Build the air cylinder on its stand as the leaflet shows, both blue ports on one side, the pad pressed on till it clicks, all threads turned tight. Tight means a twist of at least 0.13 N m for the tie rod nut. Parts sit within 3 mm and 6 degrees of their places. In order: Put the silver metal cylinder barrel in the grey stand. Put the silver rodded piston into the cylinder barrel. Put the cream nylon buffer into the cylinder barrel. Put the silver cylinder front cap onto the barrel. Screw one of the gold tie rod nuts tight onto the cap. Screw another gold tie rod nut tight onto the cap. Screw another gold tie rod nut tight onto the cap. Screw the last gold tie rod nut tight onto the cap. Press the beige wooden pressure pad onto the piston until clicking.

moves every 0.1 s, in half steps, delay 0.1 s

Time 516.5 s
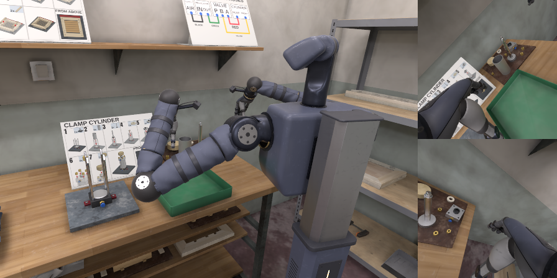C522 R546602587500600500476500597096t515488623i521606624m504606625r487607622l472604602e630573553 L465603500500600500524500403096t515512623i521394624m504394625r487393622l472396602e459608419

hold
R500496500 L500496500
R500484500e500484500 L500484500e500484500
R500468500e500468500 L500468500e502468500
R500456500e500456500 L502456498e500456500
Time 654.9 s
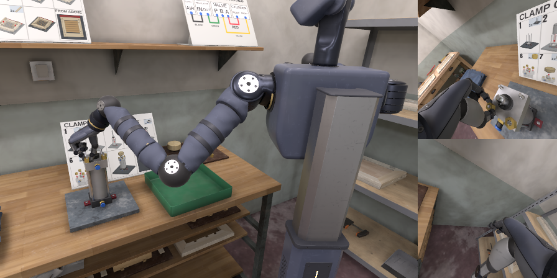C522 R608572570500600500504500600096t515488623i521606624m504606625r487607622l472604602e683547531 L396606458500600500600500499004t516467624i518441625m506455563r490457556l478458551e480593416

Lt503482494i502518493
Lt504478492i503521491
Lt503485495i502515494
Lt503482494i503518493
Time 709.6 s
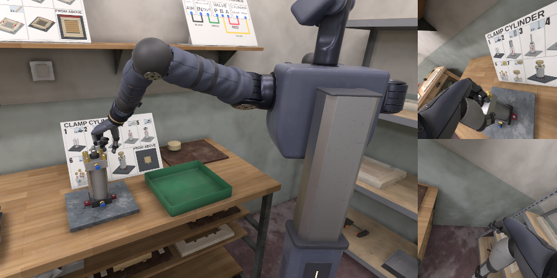C522 R608572571500600500504500600096t515488623i521606624m504606625r487607622l472604602e683547531 L409605474500600500597500476013t515474624i516435625m506457574r490460566l479461559e468516409

L467502514
L480502535i499496501
L504502538i500498500
L527498529
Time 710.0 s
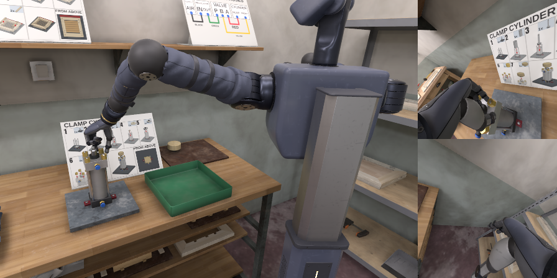C522 R607572571500600500504500600096t515488623i521606624m504606625r487607622l472604602e683547531 L402605477500600500597500476015t515474624i514431626m506457574r490460566l479461559e465516412

L538498508i500502500
L535498484
L516498467i500503499
L494500460i500504499
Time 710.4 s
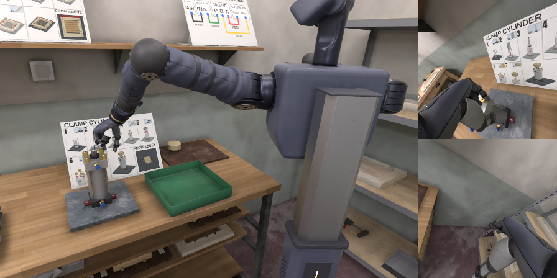C522 R608572571500600500504500600096t515488623i521606624m504606625r487607622l472604602e683547531 L410605478500600500597500475015t515474624i515431626m506457574r490460566l479461559e466516411

L473500469
L463502486i499498501
L467502514i499497501
L476502533i499494501
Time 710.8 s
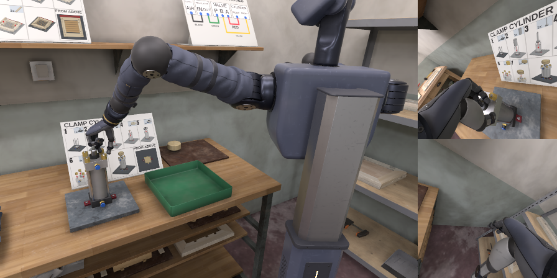C522 R608571570500600500504500600096t515488623i521606624m504606625r487607622l472604602e683547531 L404605473500600500597500476013t515474624i515436625m506457574r490460566l479461559e467515410

L485504529
L491506516
L494504502
Li500501500
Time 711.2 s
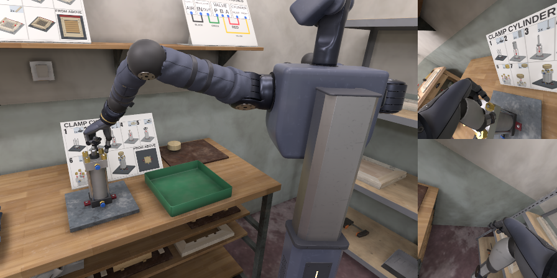C522 R608572571500600500504500600096t515488623i521606624m504606625r487607622l472604602e683547531 L401606478500600499597500476015t515474624i515432625m506457574r490460566l479461559e464516414

hold
hold
hold
hold
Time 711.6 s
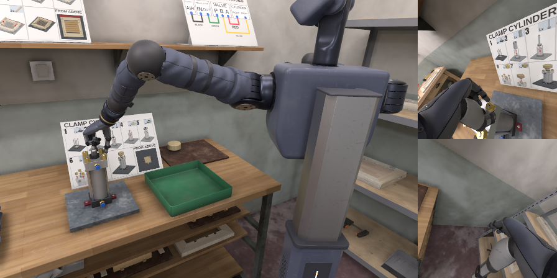C522 R608572571500600500504500600096t515488623i521606624m504606625r487607622l472604602e683547531 L401606478500600500597500476014t515474624i515433625m506457574r490460566l479461559e464517414

L510494496
L518492497
L522494507
L525498515
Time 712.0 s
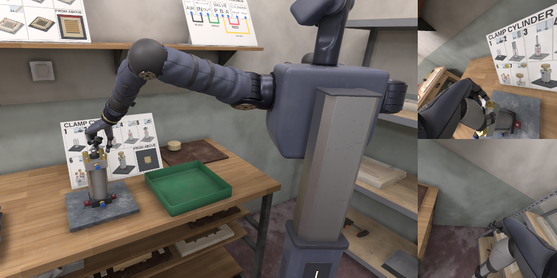C522 R608572571500600500504500600096t515488623i521606624m504606625r487607622l472604602e683547531 L403605478500600500597500476016t515474624i515430626m506457574r490460566l479461559e465516413

L532500508
L535500490i501507499
L522498465i501508498
L504498452i500507498e521494475
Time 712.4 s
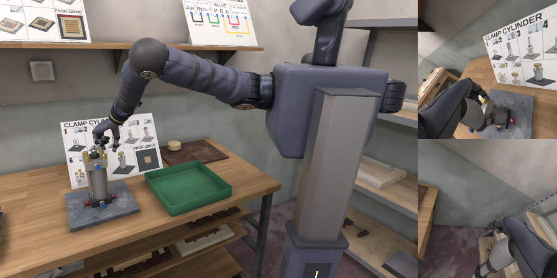C522 R608572571500600500504500600096t515488623i521606624m504606625r487607622l472604602e683547531 L409605479500600500597500475015t515474624i516431626m506457574r490460566l479461559e466515412

L476498461
L457500488i499499500
L463504518i500497501
L484504539i500497501
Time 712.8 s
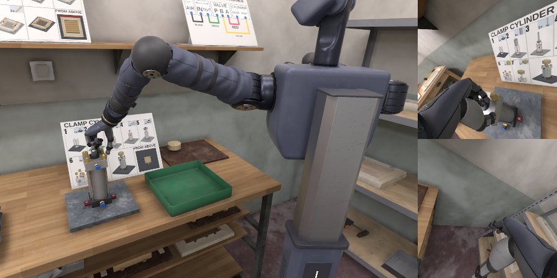C522 R608571570500600500504500600096t515488623i521606624m504606625r487607622l472604602e683547531 L404605473500600500597500476013t515474624i515436624m506457574r490460566l479461559e468515410

L508500538i500498501
L529496527
L536496504
L533498484i500505499
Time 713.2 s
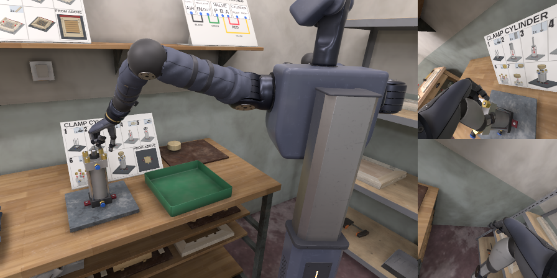C522 R608572571500600500504500600096t515488623i521606624m504606625r487607622l472604602e683547531 L406605480500600500597500476016t515474624i515429626m506457574r490460566l479461559e465516413

L520500465i500505499
L500500454i499503499
L474500463
L459500488i499499500
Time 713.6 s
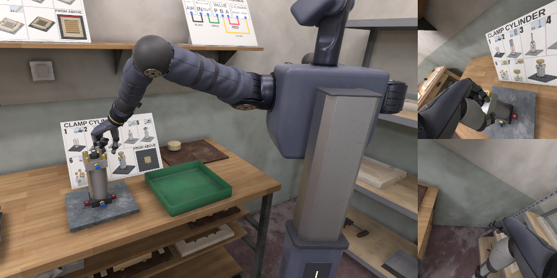C522 R608572571500600500504500600096t515488623i521606624m504606625r487607622l472604602e683547531 L408605473500600500597500476013t515474624i515435625m506457574r490460566l479461559e468514409

L467502518
L484500537i500498501
L508500538
L527500527
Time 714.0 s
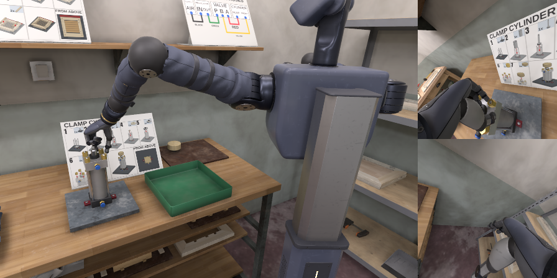C522 R608572571500600500504500600096t515488623i521606624m504606625r487607622l472604602e683547531 L402605477500600499597500476015t515474624i515431626m506457574r490460566l479461559e465515413

L536498506
L535498486i500505499
L522498465
L502498454i500506498
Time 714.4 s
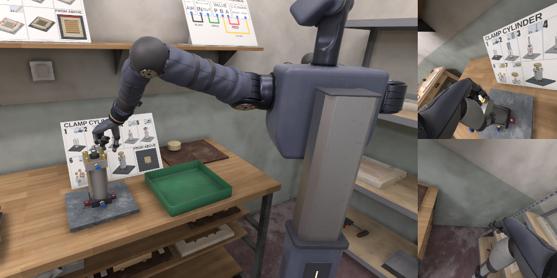C522 R608572571500600500504500600096t515488623i521606624m504606625r487607622l472604602e683547531 L409605479500600500597500475015t515474624i516431626m506457574r490460566l479461559e466515412

L476498461i499502499e509498488
R496498496 L457500484i500499500
R498500500 L459506518
R500502504 L472510541i500498501
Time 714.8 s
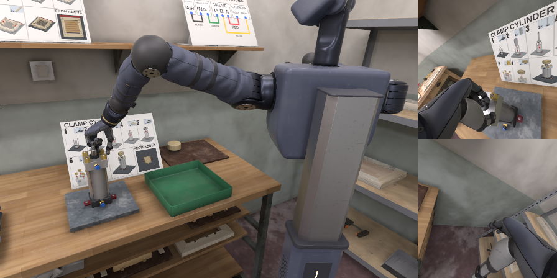C522 R608571570500600500504500600096t515488623i521606624m504606625r487607622l472604602e683547531 L403605472500600500597500476013t515474624i516436625m506457574r490460566l479461559e468514410

L486506531
L498500510i499499500
hold
hold
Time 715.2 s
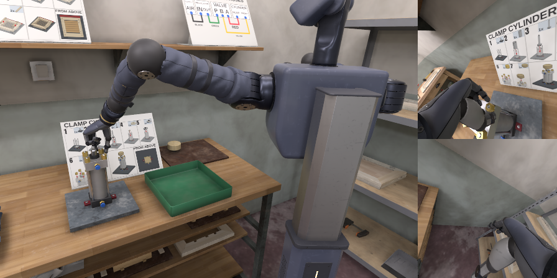C522 R608572571500600500504500600096t515488623i521606624m504606625r487607622l472604602e683547531 L401606478500600499597500476014t515474624i515433625m506457574r490460566l479461559e464516415

L500500498t500497500i500504500
L500500498t500496500
Li501505500
Lt500497500i501505500
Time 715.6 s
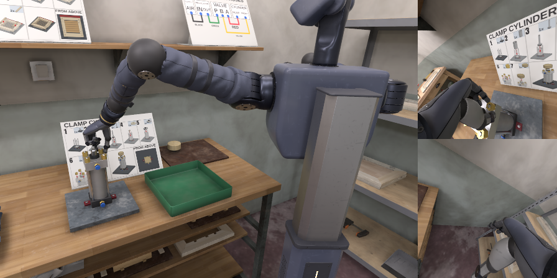C522 R608572571500600500504500600096t515488623i521606624m504606625r487607622l472604602e683547531 L401606477500600500597500476010t515471624i515436625m506457574r490460566l479461559e464516414

Lt500497500i501505500
Lt500497500i499500500
L500500500t500497500
Lt500499500
Lt501489497i503515496m500500499r500500499l500500499
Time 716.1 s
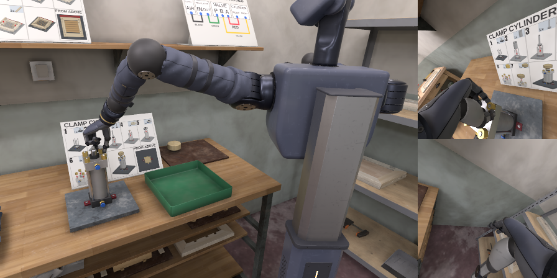C522 R608572571500600500504500600096t515488623i521606624m504606625r487607622l472604602e683547531 L401606477500600500597500476006t515468624i515438626m506457574r490460566l479461559e464516414

Lt502477491i505527489m500500497r500500497l500500498
L500500500500504500500t504468485i507535482l501500497
L502500500500524500500m500500497r500500497
L502500500500544498500t504468485m500500497r500500497l501499497
L502500500500548498500m500500497r500500497
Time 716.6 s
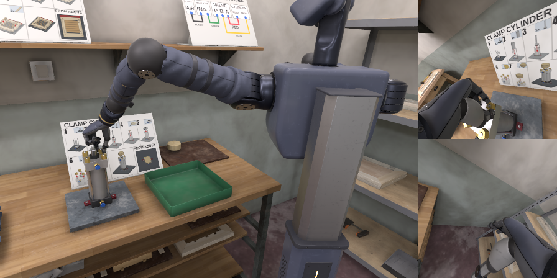C522 R608572571500600500504500600096t515488623i521606624m504606625r487607622l472604602e683547531 L401606477500600499595500469002t516466624i516440625m507457571r490460563l479461557e464515414

L502500500500546500500t502469485m500500497r500500497l500500498e504490502
L502498500500544502500m500500497r500499497l500500498e505522478
L502498500500542500500
L502500500502544500500t500469485m500500497r500499498l500499498
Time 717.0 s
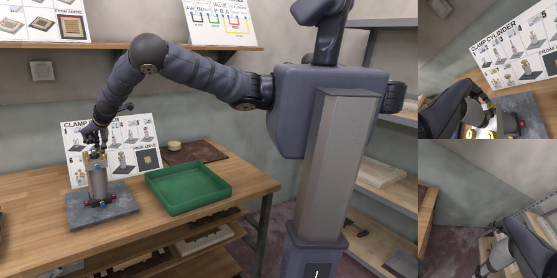C522 R608572571500600500504500600096t515488623i521606624m504606625r487607622l472604602e683547531 L400606477500600499579499438002t518465624i516440625m507456568r490460559l479461554e465514413

L504500502502532500500
L504498502500514500500t498469485i507534482m500500497r500499498
hold
L504498502498502500500t496470485m500499498l500499499
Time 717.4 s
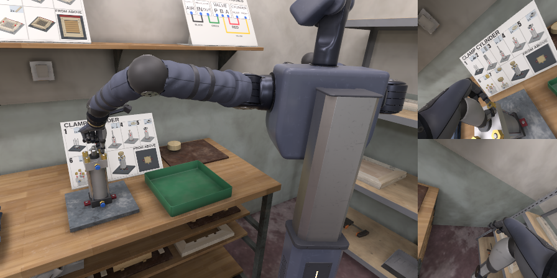C522 R607571570500600500504500600096t515488623i521606624m504606625r487607622l472604602e683547531 L400606477500600500564500423002t520465624i516440625m507456565r490459557l478460552e466525407

Lr499499499
hold
hold
L504498502500514500500
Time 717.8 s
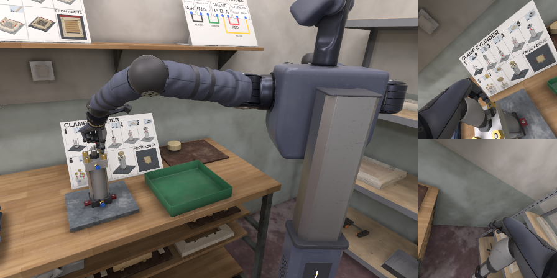C522 R608572571500600500504500600096t515488623i521606624m504606625r487607622l472604602e683547531 L400606477500600500564500423003t520465623i516440625m507455563r490458556l478459551e466525407

L504498502500532500500t495470486r500499500
L504498502500542500500
L504498502500544500500
L506498502498532500500
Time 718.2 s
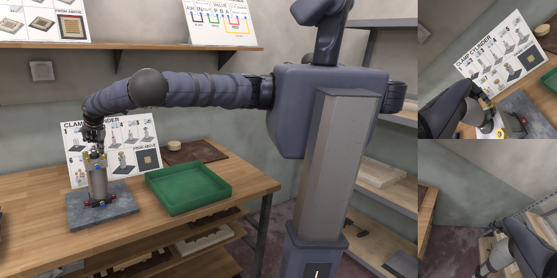C522 R608572571500600500504500600096t515488623i521606624m504606625r487607622l472604602e683547531 L400606477500600500548500412003t520465624i516440625m507455563r490457556l478459551e466534405

Lt494469485
hold
hold
Lt493470485i507535481
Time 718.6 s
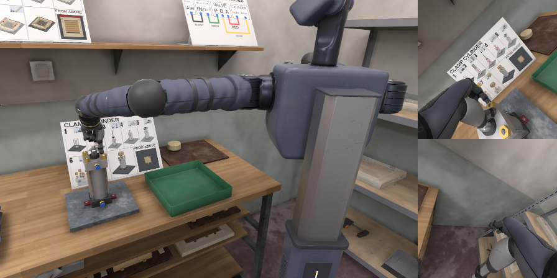C522 R608572571500600500504500600096t515488623i521606624m504606625r487607622l472604602e683547531 L400606477500600500536500407003t520465624i516440625m507455563r490457556l478459551e466538405

hold
Lt497473488i506532483
Lt496487496i503515495
Lt500501500i500499500
Lt500502500i500498500
L506500502t500502500i500498500
L504500500500482500500t500503500i500498500
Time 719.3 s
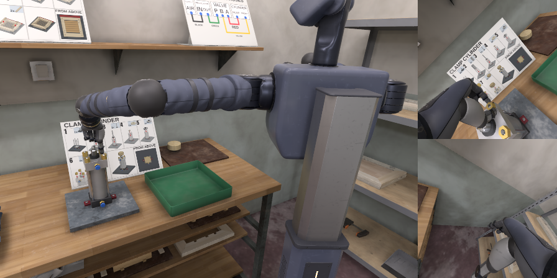C522 R608572571500600500504500600096t515488623i521606624m504606625r487607622l472604602e683547531 L401606478500600500536500407006t520468624i515437626m507455563r490457556l478459551e466538405

L500500498498454500500t498504500i499497499m500500502r500501502l500501502
L500500498498444500500t497503500m500501507r500500504l501502505
L502500500500448500500t496502501m500500506r500501505l500501504
L500498502502450500500t497501500m500500503r500501503
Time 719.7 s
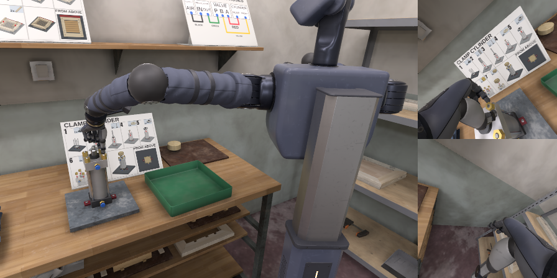C522 R608571570500600500504500600096t515488623i521606624m504606625r487607622l472604602e683547531 L401606477500600499559499419011t518471624i515435625m507456565r490458558l478460553e466527406

L500500502500454500500m500502504r500503504l500500502e493416558
L502502502500458500500t499500500i500501500m499501504e496446544
L502500500502458500500m499501504r500501503l501500502
L500498498502450500500r500500502l501500502
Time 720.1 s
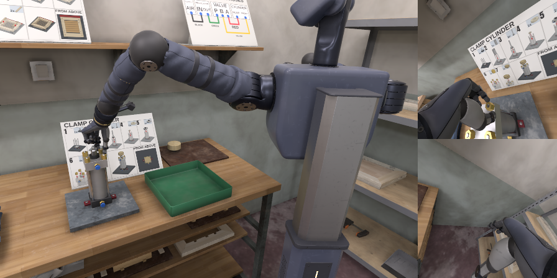C522 R608572571500600500504500600096t515488623i521606624m504606625r487607622l472604602e683547531 L401606478500600499583499444012t516472624i515434625m507458571r490460563l478460557e465511417

L498498498500442500500m500499502
L498498500500436502500r500499501
L498498502500434502500l500500501
L500500502500436500500r500500501
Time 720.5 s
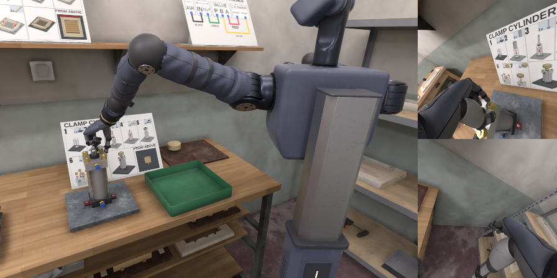C522 R608571570500600500504500600096t515488623i521606624m504606625r487607622l472604602e683547531 L401606477500600500598500483012t515472624i515434625m506457574r490460565l479460558e463514417

L500500500500440500500l500501501
L500500498500460500500
L502502498
hold
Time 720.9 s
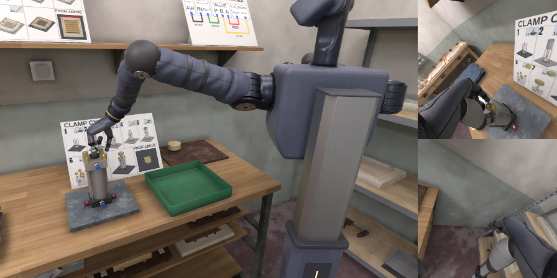C522 R608572571500600500504500600096t515488623i521606624m504606625r487607622l472604602e683547531 L401606478500600500597500523012t515472624i515434625m506457574r490460567l478461560e460517422

Lr500500499
hold
hold
hold
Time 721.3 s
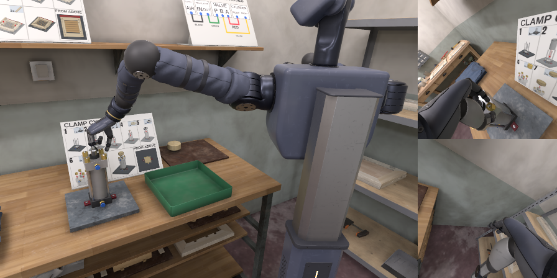C522 R608572571500600500504500600096t515488623i521606624m504606625r487607622l472604602e683547531 L401606478500600500597500525012t515472624i515434625m506457574r490460566l478461560e459517422

hold
L500506496t500496500i500503500
L498508494t500495500i501504500
Lt500495500
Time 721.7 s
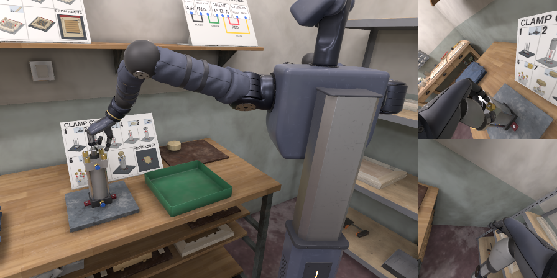C522 R608572571500600500504500600096t515488623i521606624m504606625r487607622l472604602e683547531 L401606478500600500597501525011t515471624i515435625m506457574r490460566l478461560e459517422

Lt499495500i500504500
Lt499500500i500504500
Lt500499499i499500500
Lt502486495i502511496m500500499r500499499l501500499
Lt503473489i504523490m500500497r500500497l501500497
